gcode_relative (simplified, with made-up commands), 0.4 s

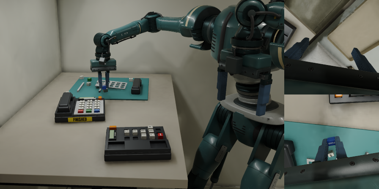R 368 -506 63, 0 0 -100, 97 -25 0, 19. L 397 309 238, 0 0 -100, 0 100 0, 110. Base. Camera 980 802 497, -50 -80 -32, -85 53 1

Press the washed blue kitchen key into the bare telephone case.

T1 G91 G1 X4.2 Y94.5 Z11.4 A0.3 B-0.2 C14.2 S0.0
